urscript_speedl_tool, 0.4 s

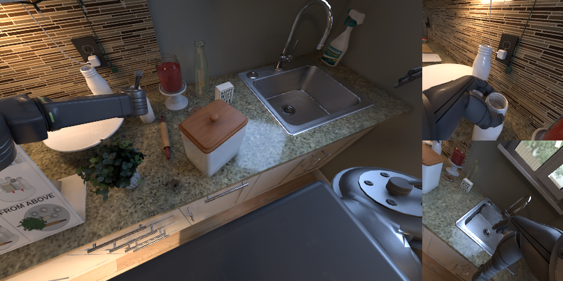R 530 273 327, 0 100 0, -39 0 92, 81, tips 13 -11 103, 20 89 104, 5 90 105, -9 34 56, -18 33 50. L -296 411 515, 11 57 81, 99 0 -13, 36, tips 12 -18 104, 20 -67 106, 5 -67 105, -8 -34 52, -17 -33 47. Base. Head -23 55. Camera 575, 0 82 57, 100 0 0

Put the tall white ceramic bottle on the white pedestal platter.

speedl(in_tool([0.000, 0.000, 0.000, 0.00, 0.00, 0.00]), a=5) # right
rq_move(0) # right
set_thumb([0.000, 0.000, 0.000]) # right
set_index([0.000, 0.000, 0.000]) # right
set_middle([0.000, 0.000, 0.000]) # right
set_ring([0.000, 0.000, 0.000]) # right
set_little([0.000, 0.000, 0.000]) # right
speedl(in_tool([0.048, 0.002, -0.034, 0.00, 0.00, 0.00]), a=5) # left
rq_move(187) # left
set_thumb([0.000, 0.000, 0.000]) # left
set_index([0.000, -0.002, -0.001]) # left
set_middle([0.000, 0.000, 0.000]) # left
set_ring([0.000, 0.000, -0.006]) # left
set_little([-0.001, 0.000, -0.005]) # left
set_base([0.000, 0.000, 0.000])
set_head([0.00, 0.00])
